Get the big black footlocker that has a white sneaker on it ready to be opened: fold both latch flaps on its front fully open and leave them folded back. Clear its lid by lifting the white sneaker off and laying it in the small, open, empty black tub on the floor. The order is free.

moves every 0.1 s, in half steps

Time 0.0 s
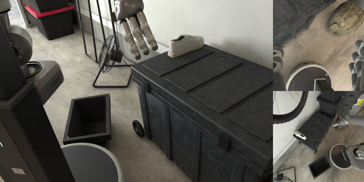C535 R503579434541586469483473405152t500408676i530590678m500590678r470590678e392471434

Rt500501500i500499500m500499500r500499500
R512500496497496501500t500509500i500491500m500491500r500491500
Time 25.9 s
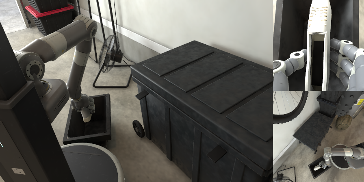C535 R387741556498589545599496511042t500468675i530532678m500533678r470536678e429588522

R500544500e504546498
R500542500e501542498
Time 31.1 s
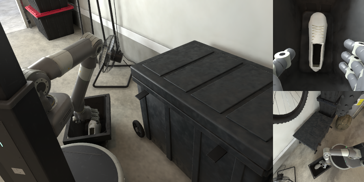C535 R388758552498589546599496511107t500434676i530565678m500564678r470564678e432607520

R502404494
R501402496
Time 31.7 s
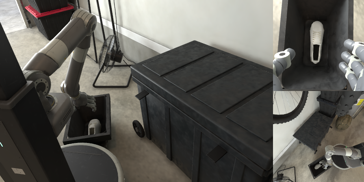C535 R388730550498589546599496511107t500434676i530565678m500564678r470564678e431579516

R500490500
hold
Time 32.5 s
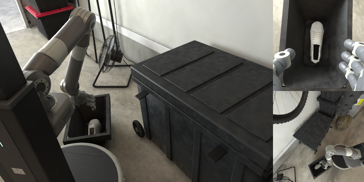C535 R388729550498589545599496511107t500434676i530565678m500564678r470564678e430577516

done
